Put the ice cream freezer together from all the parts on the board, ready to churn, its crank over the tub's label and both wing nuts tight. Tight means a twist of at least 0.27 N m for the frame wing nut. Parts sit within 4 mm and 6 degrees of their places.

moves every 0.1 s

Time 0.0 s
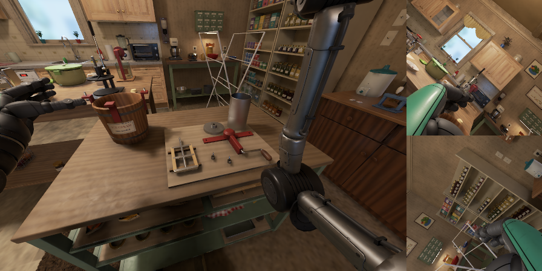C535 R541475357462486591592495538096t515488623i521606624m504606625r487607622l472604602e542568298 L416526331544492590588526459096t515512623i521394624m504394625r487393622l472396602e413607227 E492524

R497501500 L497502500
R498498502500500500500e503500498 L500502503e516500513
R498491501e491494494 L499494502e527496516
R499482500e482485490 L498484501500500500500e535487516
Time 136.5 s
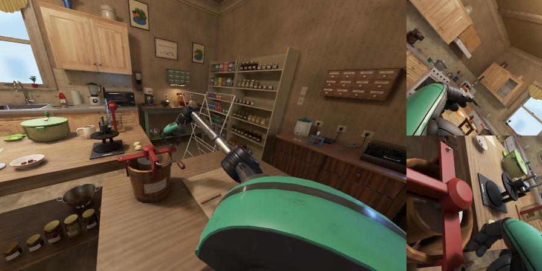C520 R464578423501595532400500503047t515516624i523577625m507577625r490540566l479539559e532560348 L359536237456491589586526545096t515512623i521394624m504394625r487393622l472396602e452615196 E440518

R502512501510457501500
R500514502505470501500
R499510502501484501500
R498505501500494500500
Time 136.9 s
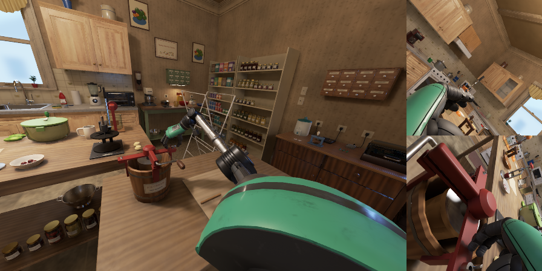C520 R464582423486592536406499465047t515516624i523577625m507577625r490540566l479539559e528560348 L359536237456491589586526545096t515512623i521394624m504394625r487393622l472396602e452615196 E440518

hold
R499501502
hold
hold
R498502503t500503500i500498500m500498500
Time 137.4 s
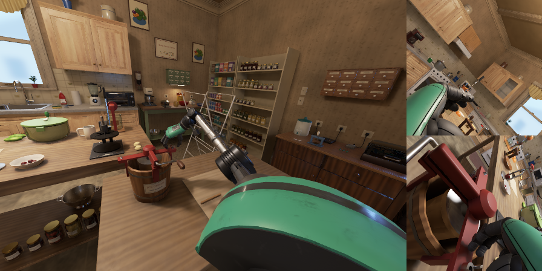C520 R464582423487592536406500465047t515516624i523577625m507577625r490540566l479539559e527560348 L359536237456491589586526545096t515512623i521394624m504394625r487393622l472396602e452615196 E440518

R497501503t500508500i500493500m500492500
R497501503t500512500i500489500m500489500
R498501503499504500500t500511500i500489500m500489500
R497502503496522499500t500510500i500489500m500489500e523500499
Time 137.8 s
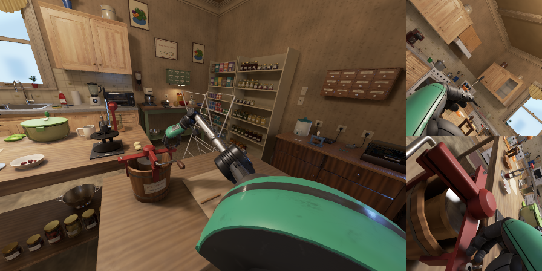C520 R463582423487593535406500467025t515527624i523567625m507567625r490540566l479539559e527560348 L359536237456491589586526545096t515512623i521394624m504394625r487393622l472396602e452615196 E440518

R496502503491543499500t500500499i501500500m500499500
R495502503486553501500t500503499i500501500m499498499r500500499l500501499
R496502504483554504500t501506498i500500499m499498498r500500497l500500497
R497502506482554507500i499498499l501500497
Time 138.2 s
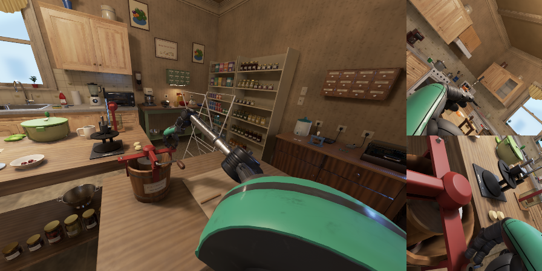C520 R463582424506598520406499533021t515529624i524564625m506566625r490540564l479539558e532561348 L359536237456491589586526545096t515512623i521394624m504394625r487393622l472396602e452615196 E440518

R498502505484555510500t501507499i499497500m500495499r500500497l501500497
R499502504489556509500i500498500m500495499r500500497
R499502503494557508500l500500498
R499502503496557508500t501507499i500498500m500495499r500500497l500500498
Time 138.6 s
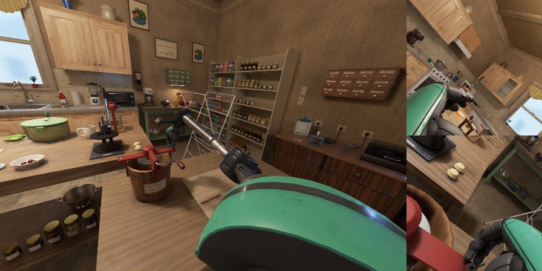C520 R463582424500600500457500590017t515531624i523561625m506564625r490540561l479539555e530562348 L359536237456491589586526545096t515512623i521394624m504394625r487393622l472396602e452615196 E440518

R501502503498557510500l500500498
R502502502500556514500t502507498i500498500m500495499r500501497l500501498
R503502501503555517500t502508498l500501498
R503503499506554517500i500498500e491504499
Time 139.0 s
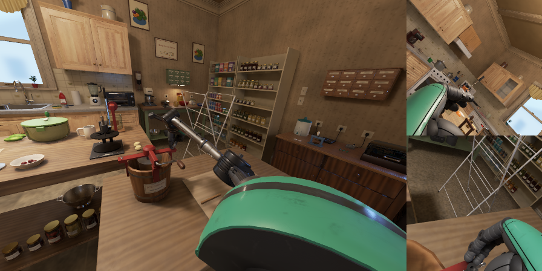C520 R464582424482598507534499594014t515532624i523559625m507561625r490541558l479540552e525565347 L359536237456491589586526545096t515512623i521394624m504394625r487393622l472396602e452615196 E440518

R503503498508555514500m499496499r499501499l500501499
R501503498507557509500
R499503498505554505500r500501499l500501499
R498503498502535501500r500501499
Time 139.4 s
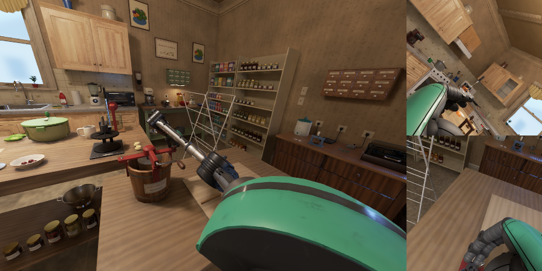C520 R464582424483593533590501543013t516532624i523558625m506560625r490542557l478541551e509565345 L359536237456491589586526545096t515512623i521394624m504394625r487393622l472396602e452615196 E440518

Rr500502499
hold
R501503501500500500500
R500503501
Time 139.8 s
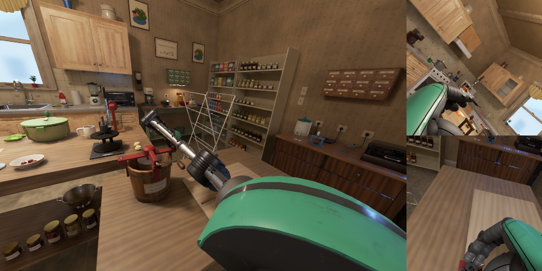C520 R464582424488593536595500531013t517532624i523558625m506560625r490543556l478542551e504564344 L359536237456491589586526545096t515512623i521394624m504394625r487393622l472396602e452615196 E440518

hold
Rt499506498m500498499
R500503500499498500500t500502500m500499500
R501502499499494500500t500499500i500501500m500501500
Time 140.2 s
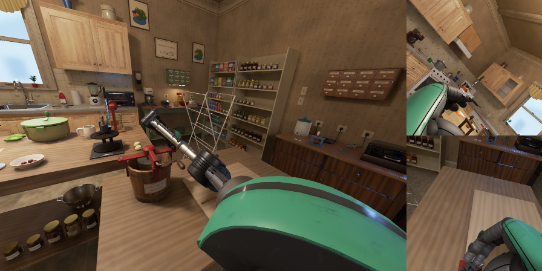C520 R465582423487592536595500532014t517531624i523558625m506560625r490543556l478542551e505564344 L359536237456491589586526545096t515512623i521394624m504394625r487393622l472396602e452615196 E440518

R501498500498485500500t500499500i500502500
R500494502498474499500t499499500i500503500m500502500
R499490504495461496500t499498500i500503500m500503500e546497509
R498490504492450491500t499495500i500507500m500506500r500499502l500499501e545490509
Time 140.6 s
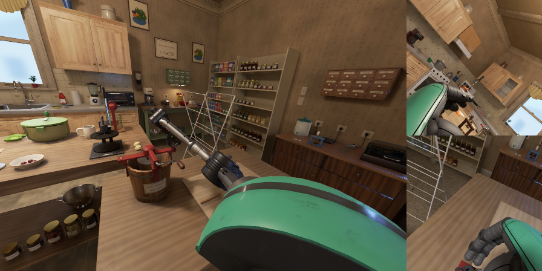C520 R465579424479595524573499568019t517528625i523562625m506563625r490543556l478542551e516565346 L359535237456491589586526545096t515512623i521394624m504394625r487393622l472396602e452615196 E440518

R496493505490446486500t499490500i500512501m500511501r500497503l500499504e536487506
R494497504491445483500t499489500i500514501m500513501r500498507l501498506
R493500503495445483500m500509500r500500505
R493501502498444484500r500500503l500500502
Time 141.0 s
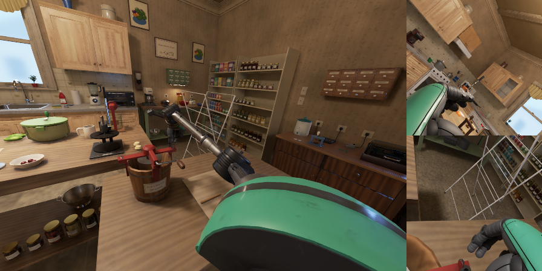C520 R464578424493600501504499600044t515517625i523576626m506576625r490541562l479539557e525561348 L359535237456491589586526545096t515512623i521394624m504394625r487393622l472396602e452615196 E440518

R496502501501443489500r500500502l500500502
R498501501502443493500r500500502
R498500500505443493500r500500502
R497500499509443492500r500500502l500500501
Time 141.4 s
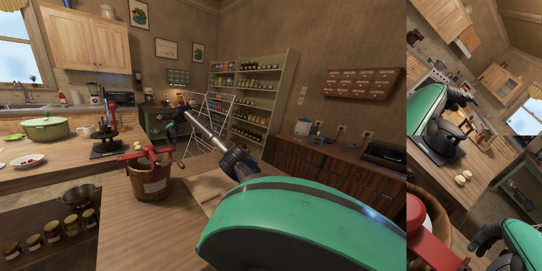C520 R463578423506600505431500572046t515516625i523577626m506577625r490541565l478539558e530560348 L359535237456491589586526545096t515512623i521394624m504394625r487393622l472396602e452615196 E440518

R498500498513445492500l500500501
R499501498517446493500r500499501
R501505498517445495500l501500501
R502508500516447498500
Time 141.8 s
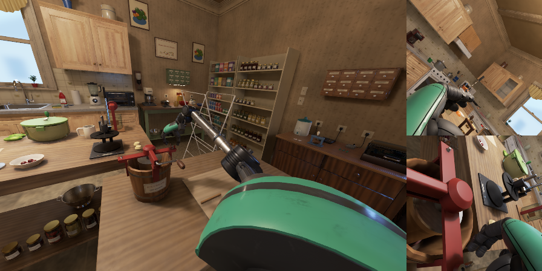C520 R464578423501595531400501502046t515516625i523577626m506577625r490540566l479539559e532560348 L359535237456491589586526545096t515512623i521394624m504394625r487393622l472396602e452615196 E440518

R502512501510457501500
R500514502505470502500
R499511502501484501500
R498505502500494500500
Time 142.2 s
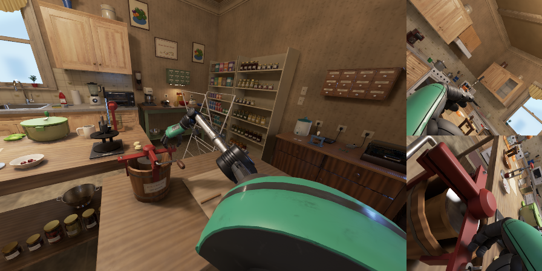C520 R464582423487592536406500466046t515516625i523577626m506577625r490540566l479539560e528560348 L359535237456491589586526545096t515512623i521394624m504394625r487393622l472396602e452615196 E440518

Ri501501500
hold
Rt500503500i501496500m500497500
Rt500509500i500490500m500492500
R499501503t500512500i500487500m500488500
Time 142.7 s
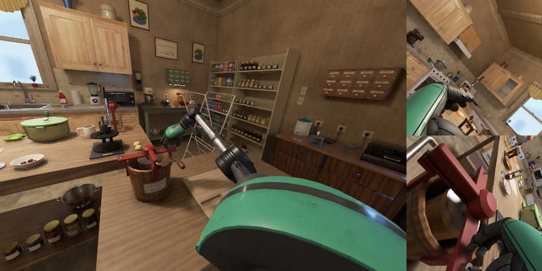C520 R464582423487592536406500465039t516520625i524573626m506574625r490540566l479539560e527560348 L359535237456491589586526545096t515512623i521394624m504394625r487393622l472396602e452615196 E440518

Rt499512500i500486500m500488500
R498501503499504500500t499511500i500493500m500489500
R497502502496522499500t500504500i500495500m500495500
R495502502491542499500t500501499i500497499m500500499e529500498
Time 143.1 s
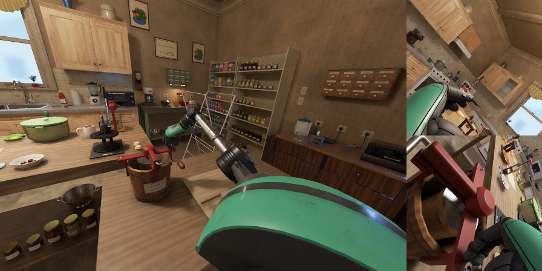C520 R464582423492593535403500477017t515530625i524561626m507562626r490540566l479539560e529560348 L359535237456491589586526545096t515512623i521394624m504394625r487393622l472396602e452615196 E440518

R495503503486553501500t501505497i499496498m500498498r500500498l500500499
R495503505483555504500t502508497i499496498m499496498r500500497l500500497
R497503506482555507500r500500497
R498502506484555509500r500500497l501500497
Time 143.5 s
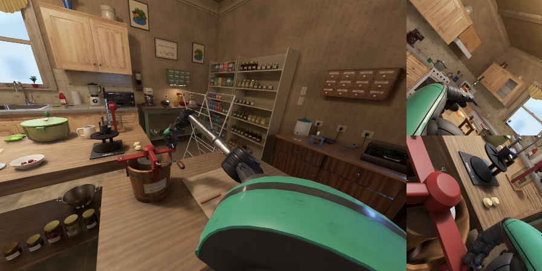C520 R463582423507599513414500551014t515531624i523557624m506562625r490540563l479539557e532561348 L359536237456491589586526545096t515512623i521394624m504394625r487393622l472396602e452615196 E440518

R499502505489555509500r500500497
R500502504494556508500i500498500m500497499r500500497l501501498
R500502503497557508500r500500497l500500498
R501502503498557510500l500500498
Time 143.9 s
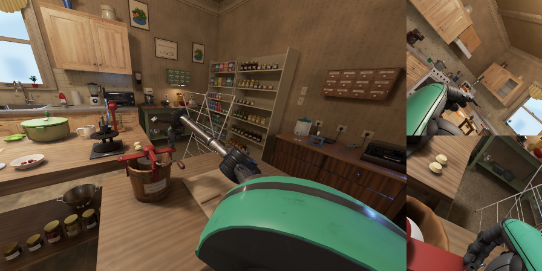C520 R463582424498600500476500597012t515532623i523556624m506562625r490540560l479540554e530562348 L359536237456491589586526545096t515512623i521394624m504394625r487393622l472396602e452615196 E440518

R502502502500556514500m500497499r500501497l500500498
R504502500503555517500l500501498e494503500
R504503499506555517500t501506499e492504499
R503503498508555515500i499498499r499501499l500501499
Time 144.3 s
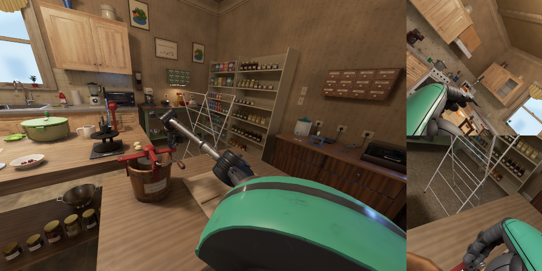C520 R464582424479597514552499586012t516532624i524556625m506561625r491541557l479541552e524565347 L359536237456491589586526545096t515512623i521394624m504394625r487393622l472396602e452615196 E440518

R501503498508556510500m500496499l500501499
R500503498505554505500
R499503498502535501500t499507498r500502499
R499503499500514499500
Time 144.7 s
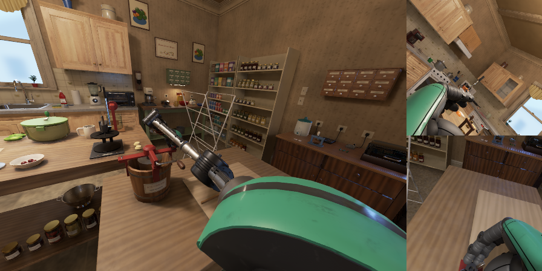C520 R465582424487593535594501534012t516531624i523556624m507560625r490542556l478542551e507564344 L359535237456491589586525545096t515512623i521394624m504394625r487393622l472396602e453615196 E440518

hold
hold
R500503500499498500500t499506499m500498500
R500502500499494500500t500502500i500499500m500499500
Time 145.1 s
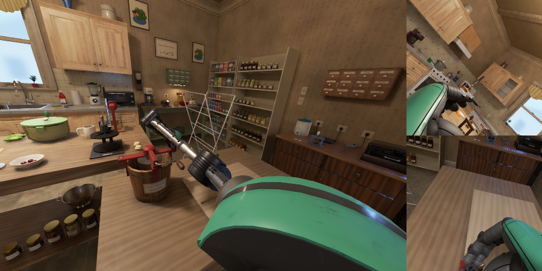C520 R465582423488593536595500532012t516531624i523556624m507560625r490543556l478542551e506564344 L359535237456491589586526545096t515512623i521394624m504394625r487393622l472396602e452615196 E440518

R500499501499485500500t500499500i500501500m500501500
R500495502498475499500i500502500m500502500
R500490503495461496500t499498500i500502500m500503500e547497508
R498489505492450492500t500497500i500504500m500503500e545489508
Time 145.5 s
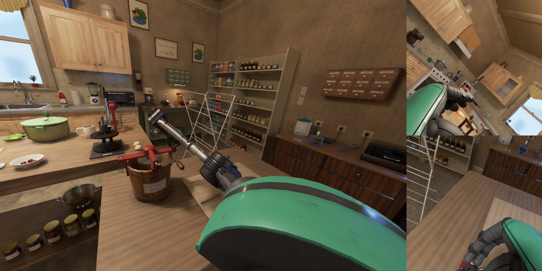C520 R465580423479594527579500561015t516530624i523557624m507562625r490543556l478542551e517565346 L359535237456491589586526545096t515512623i521394624m504394625r487393622l472396602e452615196 E440518

R496493505490446487500t500492500i500512501m500508500r500499502l501498503e536486506
R493498504491445483500t500487500i501517501m500513500r500498506l501498506
R493501503495445482500i501515501m500512501r500499504
R493500503498444484500t499494500r500497504l500500502
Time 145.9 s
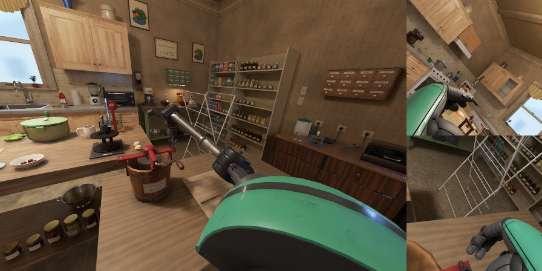C520 R464578423491600502514499599041t516518624i524574625m507575625r490541561l479539556e525561348 L359535237456491589586526545096t515512623i521394624m504394625r487393622l472396602e452615196 E440518

R495501502501443489500r500498503l500500502
R497501501502443493500r500499503
R498500500505443494500i500501500r500500502l500499502
R498500499508444492500r500500502l500500502
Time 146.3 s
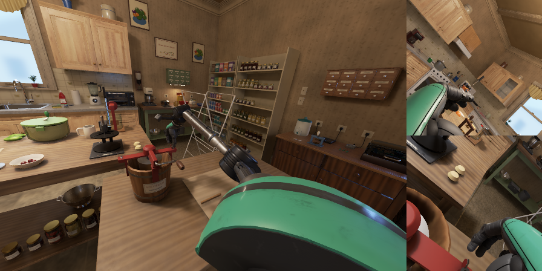C520 R463578423505600503438501579046t515516624i524577626m507577626r490539564l479539558e530560348 L359535237456491589586526545096t515512623i521394624m504394625r487393622l472396602e452615196 E440518

R498500498513445491500
R498501498516445493500r500501501
R501504499517446496500r500501501
R502508500516448499500
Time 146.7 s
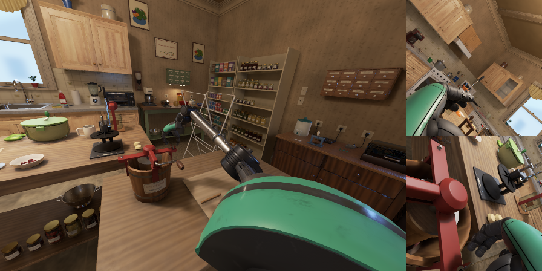C520 R464578423504596528401501512046t515516624i524577625m507577626r490540566l478539559e532559348 L359535237456491589586526545096t515512623i521394624m504394625r487393622l472396602e452615196 E440518

R502512501511457501500
R500515502505469501500
R499511502501484501500
hold
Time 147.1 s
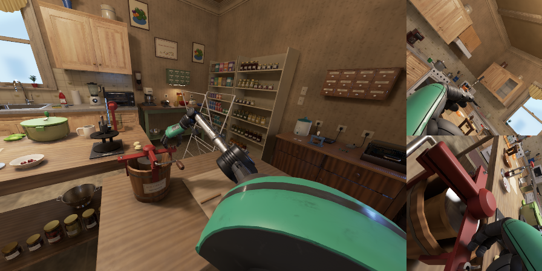C520 R464582423487592536406500466046t515516624i524577625m507577626r490540566l478539560e528560348 L359535237456491589586526545096t515512623i521394624m504394625r487393622l472396602e452615196 E440518

hold
R499502502500500499500
hold
hold
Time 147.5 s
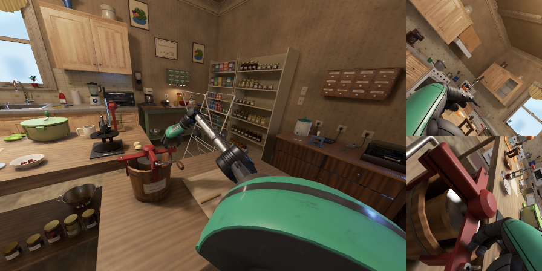C520 R464582423487592536406500465046t515516624i524577625m507577626r490540566l478539560e528560348 L359535237456491589586526545096t515512623i521394624m504394625r487393622l472396602e452615196 E440518

hold
hold
R500501501t500506500i500494500m500494500
R501500501t500511500i500489500m500488500
Rt500512500i500488500m500487500
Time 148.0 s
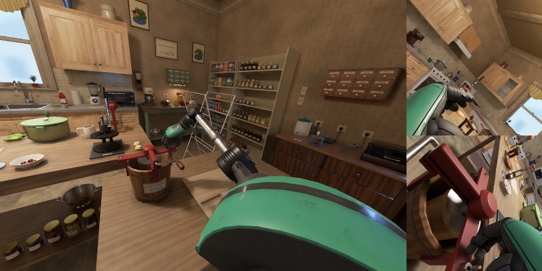C520 R464582422487593536406501466031t515524624i524569626m507569626r490540566l478539560e528560348 L359535237456491589586526545096t515512623i521394624m504394625r487393622l472396602e452615196 E440518

R499501502499504500500t500511500i500487500m500488500
R497502502496523499500t500509500i500494500m500494499e524498499
R496502502491543499500t500504500i500495500m500499499
R495503503486552501500t501501499i500499499m499496498
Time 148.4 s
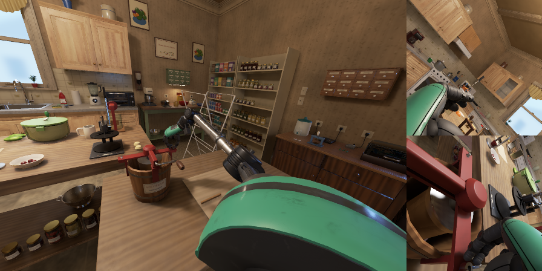C520 R464582422502595530400500505017t514530625i524560626m507564626r490540566l478539560e533560348 L359535237456491589586526545096t515512623i521394624m504394625r487393622l472396602e452615196 E440518

R495504505483554505500t502505498i499497499m499493498r500500497l501500498
R497503506482554508500t502506498i499498499
R498503505484555510500t502509497i499497499r500500497l501500497
R499503504490556509500m500495499r500500497
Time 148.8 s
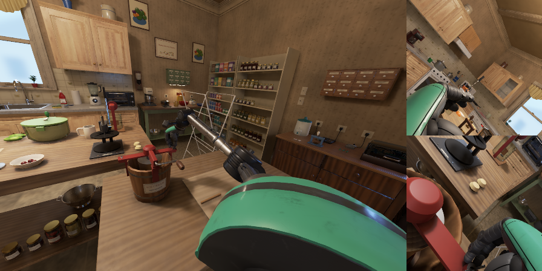C520 R464582423504600504432500574013t515532624i523557624m506560625r490540563l479539557e534560348 L359535237456491589586526545096t515512623i521394624m504394625r487393622l472396602e452615196 E440518

R500503504494557507500t501508498r500500497l500500498
R501502503496557508500t500506499r500500497l500500498
R502502503498557511500r500500497l500500498
R503503501500556514500
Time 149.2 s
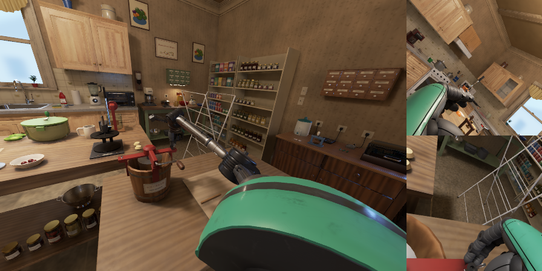C520 R464582423491600501506499600012t515532624i523557624m507560626r490540559l479540554e530562347 L359535237456491589586525545096t515512623i521394624m504394625r487393622l472396602e452615196 E440518

R504503500503555517500m499495498r500501497l500501498
R504503498506554517500e491504499
R503504497508555515500
R501504497507556509500r499501499l500501498
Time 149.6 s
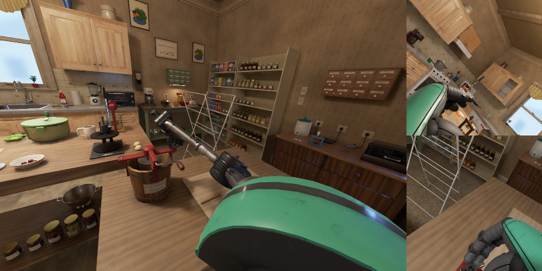C520 R465582423477594526575500567012t516531624i523557624m506560625r490541557l479541552e523566347 L359536237456491589586526545096t515512623i521394624m504394625r487393622l472396602e452615196 E440518

R500504498505553505500
R499504498502535501500t498508497m500497499r500502499l500501499
hold
hold
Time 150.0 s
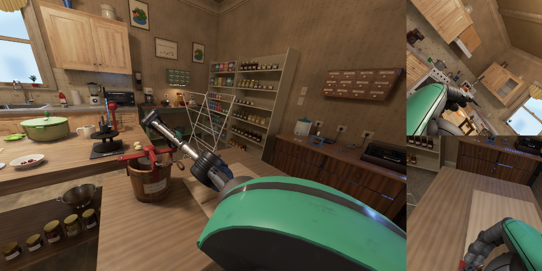C520 R466582423488592536595500531012t516531624i523557624m507559625r490543556l478542551e507564344 L359536237456491589586525545096t515512623i521394624m504394625r487393622l472396602e453615196 E440518

hold
R500504499499498500500t498506499m500498500
R500503499499495500500t499502500m500499500
R500500500498486500500t500499500i500501500m500501500
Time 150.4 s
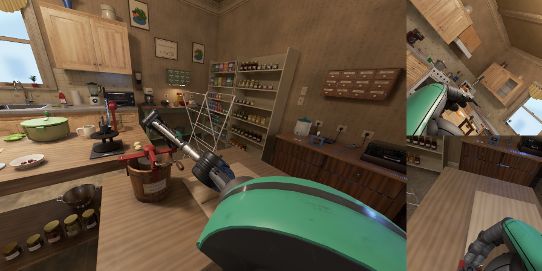C520 R466582422487592536593500536014t516530624i523557624m507560625r490543556l478542551e508565345 L359536237456491589586526545096t515512623i521394624m504394625r487393622l472396602e452615196 E440518

R500496501497474499500i500501500m500501500
R499491503494460496500t500498500i500502500m500502500e546495508
R498489505492450492500t500497500i500505500m500505500r500499501l500500501e545488508
R495493505490446487500t499491500i500512501m500511500r500498504l501498503e537485505
